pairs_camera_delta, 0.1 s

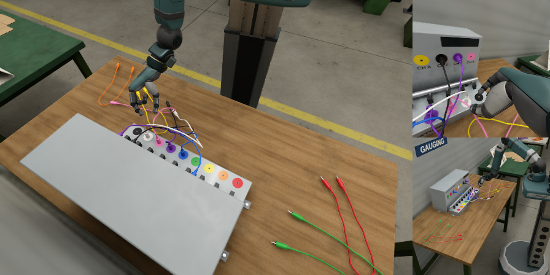R -193 -87 651, 11 89 45, -98 18 -11, 17, tips 15 24 124, 15 69 125, 6 44 74. Camera 1447, -1 -55 -83

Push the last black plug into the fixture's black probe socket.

position x=+2 y=-3 z=-3 rotation rx=+0.1 ry=+0.0 rz=-0.1 grip=+1 thumb thumb_x=+0 thumb_y=+0 thumb_z=+0 index index_x=+0 index_y=+0 index_z=+0 middle middle_x=+0 middle_y=+0 middle_z=+1
